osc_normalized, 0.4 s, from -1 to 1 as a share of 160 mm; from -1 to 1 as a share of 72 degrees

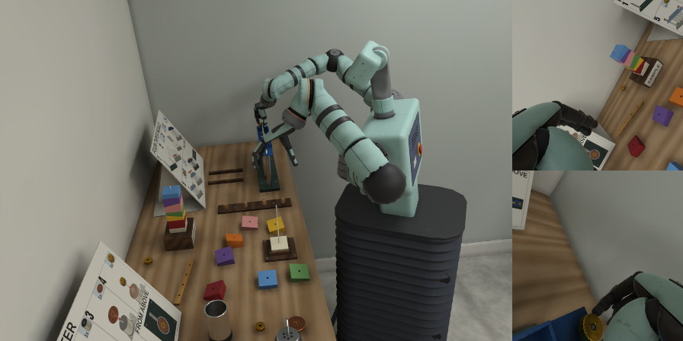R 585 -196 1051, 0 -1 -100, 82 -57 0, 20, tips 13 17 104, 13 63 105, 6 36 60. L 247 421 1222, -9 19 -98, -93 -37 1, 81, tips 13 10 103, 18 -89 104, 3 -90 105. Base. Camera -175 1335 1748, 41 -78 -47, -90 -42 -9

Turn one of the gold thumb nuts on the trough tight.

[0.000, 0.003, -0.002, 0.003, 0.000, 0.570, 0.50, 0.000, 0.000, 0.000, 0.000, 0.000, 0.000, 0.000, 0.000, 0.000, 0.001, -0.002, 0.001, 0.000, 0.000, 0.000, -1.00, 0.000, 0.000, 0.000, 0.000, 0.000, 0.000, 0.000, 0.000, 0.000, 0.000, 0.000, 0.000]
